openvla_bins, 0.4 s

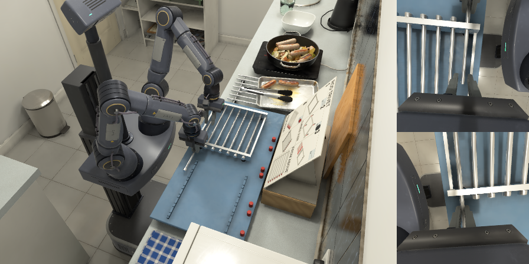R -12 74 1398, 9 61 79, 92 25 -30, 9. L 52 -49 1490, -4 81 58, -92 -26 30, 22. Base. Camera 1164, -5 -69 -73

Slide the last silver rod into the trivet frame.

132 120 136 128 128 128 0 129 134 135 128 128 128 50 128 128 128
